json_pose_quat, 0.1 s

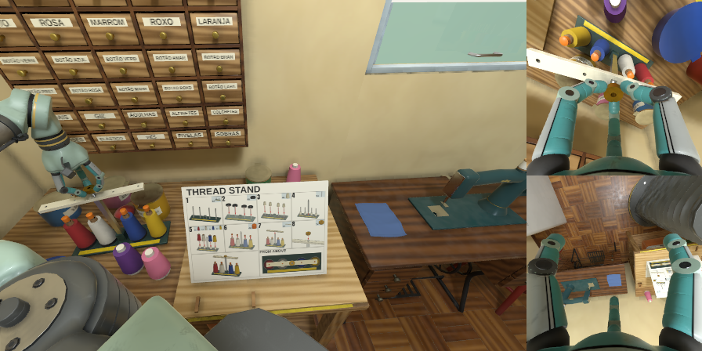R 336 -337 1405, 0 0 -100, 0 100 0, 142, tips 0 -82 147, 71 41 147, -71 41 147. L 185 728 1098, 1 0 -100, -97 -24 -1, 24, tips 0 19 146, 17 -11 146, -18 -11 147. Base. Camera 93 50 1536, 63 43 -65, 57 -82 0
{"right": {"position": [0.336, -0.337, 1.405], "rotation": [0.002, 0.000, -1.000, 0.001], "gripper": 0.142, "thumb": [0.000, -0.082, 0.147], "index": [0.071, 0.041, 0.147], "middle": [-0.071, 0.041, 0.147]}, "left": {"position": [0.185, 0.728, 1.098], "rotation": [0.002, -0.787, 0.617, -0.002], "gripper": 0.024, "thumb": [0.000, 0.019, 0.146], "index": [0.017, -0.011, 0.146], "middle": [-0.018, -0.011, 0.147]}, "base": [0.000, 0.000, 0.000]}

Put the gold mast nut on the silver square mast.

{"right": {"rotation": [0.001, 0.000, -1.000, 0.000]}, "left": {"position": [0.185, 0.726, 1.099], "gripper": 0.009, "thumb": [0.000, 0.013, 0.144], "index": [0.011, -0.008, 0.144], "middle": [-0.010, -0.005, 0.143]}}
